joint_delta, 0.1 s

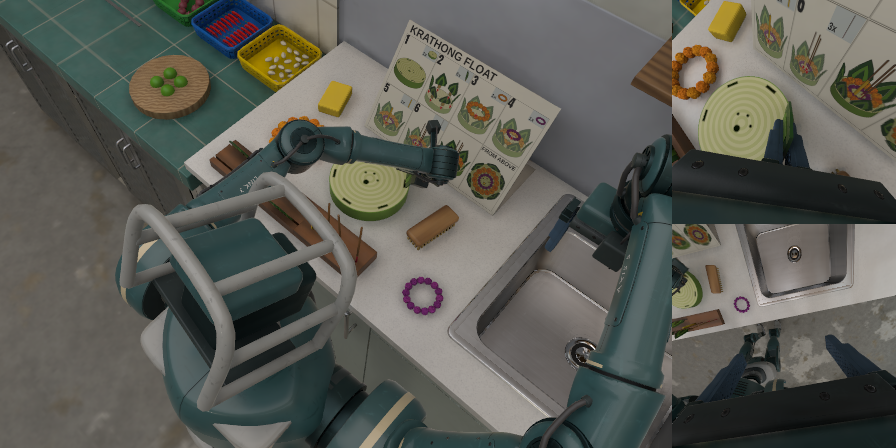R joints -12 146 39 72 -37 115 -159, 371 -305 1456, 0 0 -100, 0 -100 0, 110. L joints 93 2 -118 52 -103 82 -99, 633 126 1011, 30 48 -82, 49 -82 -30, 5. Torso joints 491. Base. Camera -86 -271 2109, 38 34 -86, 66 -75 0

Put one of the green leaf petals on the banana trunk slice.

L499502500502498495501495 B500500500
